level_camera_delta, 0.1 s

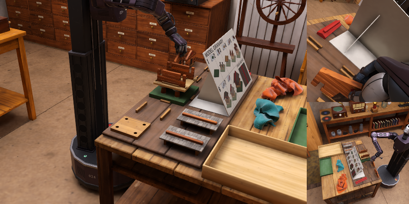R 160 636 1649, 0 100 0, 88 0 -47, 6, tips 12 30 105, 20 48 106, 5 49 105, -8 33 51, -18 33 46. Base. Camera 778, 1 49 87, 100 -3 0

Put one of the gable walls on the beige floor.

R501448493500501500494t501510497i499494498m500496498r500500499l500500499 B500500500
